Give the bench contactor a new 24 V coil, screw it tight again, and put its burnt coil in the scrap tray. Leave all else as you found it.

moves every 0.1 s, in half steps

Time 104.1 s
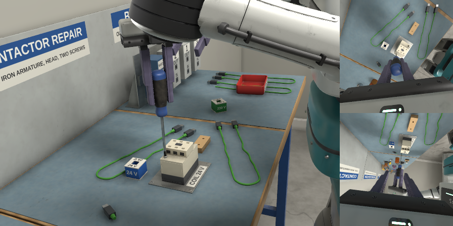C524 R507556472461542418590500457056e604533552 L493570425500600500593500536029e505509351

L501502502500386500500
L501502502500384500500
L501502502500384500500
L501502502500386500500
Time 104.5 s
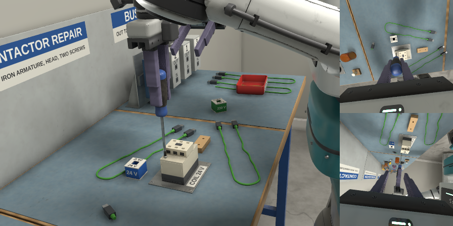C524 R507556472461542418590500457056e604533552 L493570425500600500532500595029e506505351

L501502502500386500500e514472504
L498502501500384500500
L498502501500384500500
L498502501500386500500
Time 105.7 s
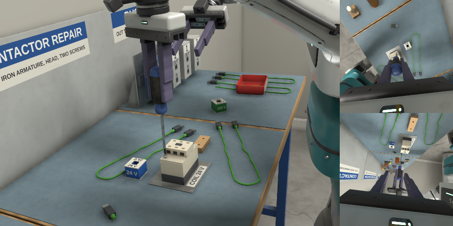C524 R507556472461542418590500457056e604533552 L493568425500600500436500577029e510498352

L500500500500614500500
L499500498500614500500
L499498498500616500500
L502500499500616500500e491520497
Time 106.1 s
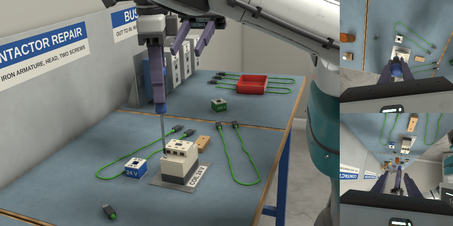C524 R507556472461542418590500457056e604533552 L493568425500600500517500599029e507504351

L502500499500614500500
L499500498500614500500
L499500498500616500500
L498500501500616500500e494516502
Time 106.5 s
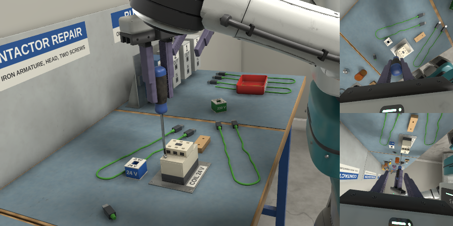C524 R507556472461542418590500457056e604533552 L493568424500600500586500551029e505508350

L500500500500614500500
L500498500500614500500
L498500499498614501500
L498500501500616500500
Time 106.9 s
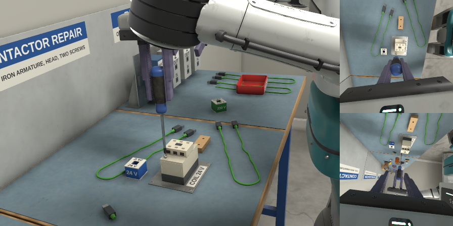C524 R507556472461542418590500457056e604533552 L493568424500600500595500467029e503512351

L501500502500616500500
L500500500500614500500e497508503
L500500500498614501500
L499498502500616500500
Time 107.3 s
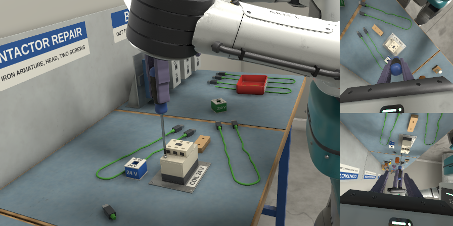C524 R507556472461542418590500457056e604533552 L493568425500600500536500407029e502515351

L499500502500616500500
L500502500500606500500e498506501
L500508500500566500500e502492499
L500514500500516500500e503490497
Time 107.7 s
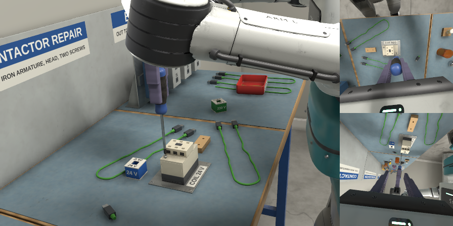C524 R507556472461542418590500457056e604533552 L492569425500600500466500406029e502517352

L500510500500456500500e503488497
L500502500500410500500e505484496
L501502498500388500500
L501502498500384500500
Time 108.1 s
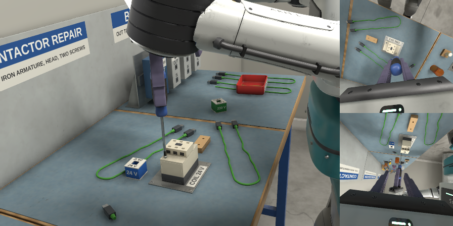C524 R507556472461542418590500457056e604533552 L492570425500600500520500402029e503514351

L500502500500386500500
L500502500500386500500
L502502499500384500500e508478498
L502502499500384500500
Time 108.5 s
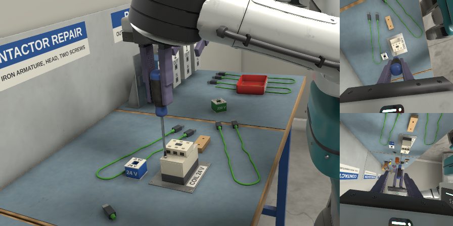C524 R507556472461542418590500457056e604533552 L493570425500600500588500452029e504510351

L502502499500386500500
L500502500500386500500
L500502500500386500500e511476501
L500502500500384500500
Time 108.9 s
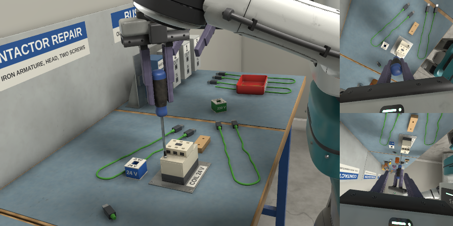C524 R507556472461542418590500457056e604533552 L493570425500600500593500536029e506506351

L501502502500384500500e504490501
L501502502500386500500
L501502502500386500500
L501502502500384500500
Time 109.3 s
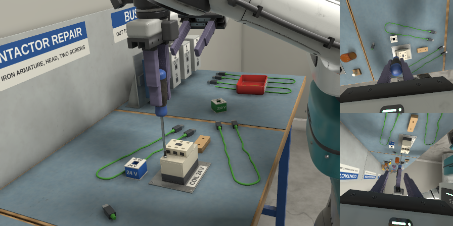C524 R507556472461542418590500457056e604533552 L493570425500600500533500595029e507502351

L501502502500384500500e514472504
L500502500500386500500
L498502501500386500500
L498502501500386500500
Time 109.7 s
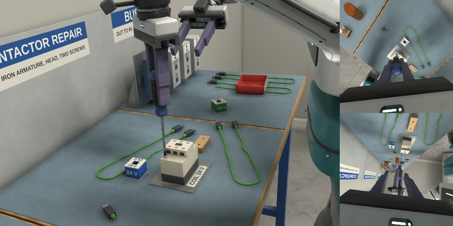C524 R507556472461542418590500457056e604533552 L493570425500600500449500586029e510497352

L499502502500384500500e520470511
L500502500500392500500e527462513
L500502500500434500500
L500502500500478500500
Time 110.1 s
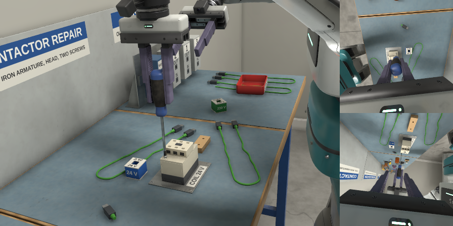C524 R507556472461542418590500457056e604533552 L493570425500600500405500531029e515490354

L498502501500496500500
hold
hold
L500494500
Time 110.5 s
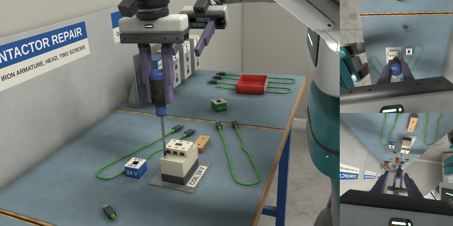C524 R507556472461542418590500457056e604533552 L493570425500600500404500529029e515490354

L500486500500510500500
L500488500500550500500
L500494500500592500500
L500498500500612500500
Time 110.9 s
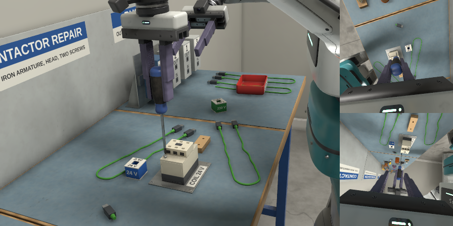C524 R507556472461542418590500457056e604533552 L493568425500600500421500561029e513493353

L500500500500614500500
L502500499500614500500e486522494
L502500499500614500500
L499500498501614502500
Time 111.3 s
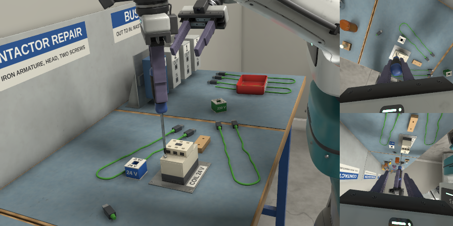C524 R507556472461542418590500457056e604533552 L493568425500600500495500600029e510498352

L499500498500614500500
L500500500500616500500
L500500500500616500500e491520499
L499500498500614500500
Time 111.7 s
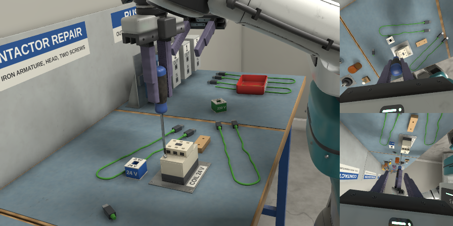C524 R507556472461542418590500457056e604533552 L493568425500600500573500568029e507504351

L499500498500614500500
L498500501500616500500
L500500500500616500500
L500498500500614500500e494514502
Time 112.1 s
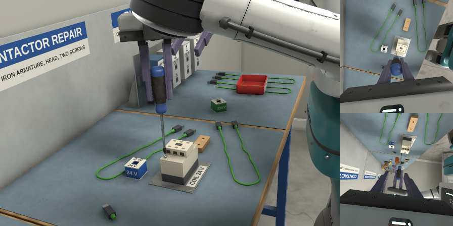C524 R507556472461542418590500457056e604533552 L493568424500600500599500488029e505509350

L500500500500614500500
L498500501498614501500
L498500501498616501500
L499500502500616500500
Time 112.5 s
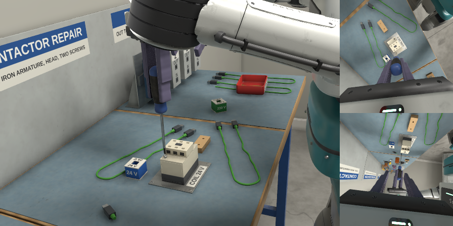C524 R507556472461542418590500457056e604533552 L492568424500600500555500416029e503513351

L501500502500614500500e496512501
L500500500500614500500
L500500500500608500500
L501508502500568500500
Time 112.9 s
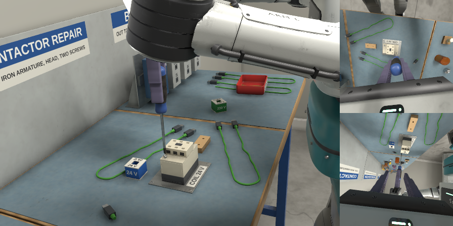C524 R507556472461542418590500457056e604533552 L492568425500600500474500403029e502516352

L500514500498516501500
L500510500500456500500
L500504500500408500500
L502502499500388500500e505480496
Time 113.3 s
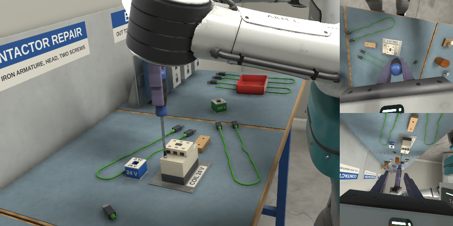C524 R507556472461542418590500457056e604533552 L492570425500600500499500400029e502516352

L501502498500386500500
L501502498500386500500
L500502500500384500500
L500502500500384500500
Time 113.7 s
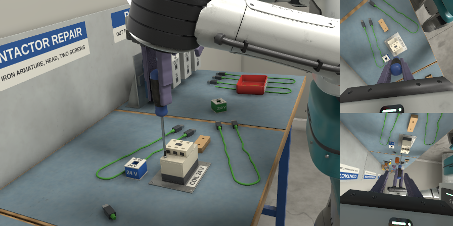C524 R507556472461542418590500457056e604533552 L493570425500600500575500434029e503512351

L500502500500386500500e508478500
L502502499500386500500
L502502499500384500500
L500502500500384500500
